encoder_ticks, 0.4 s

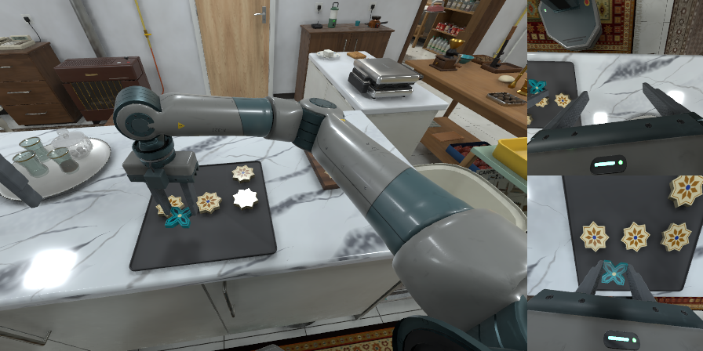R joints 84 6 -77 103 -94 103 113, 506 78 978, 0 0 -100, -30 -95 -1, 54. L joints -28 128 32 114 -60 76 -140, 503 379 1102, 0 0 -100, 0 100 0, 128. Torso joints 680. Base. Head -17 44. Camera 134 -21 1414, 68 -21 -70, -29 -96 0
3000,2120,1177,3216,979,3224,3330,54,1724,3504,2416,3344,1363,2907,453,128,680,0,0,2048,1855,2550

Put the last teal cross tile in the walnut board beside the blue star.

3000,2278,1200,3267,1000,3236,3205,44,1725,3503,2415,3344,1362,2908,452,128,680,0,0,2048,1856,2550
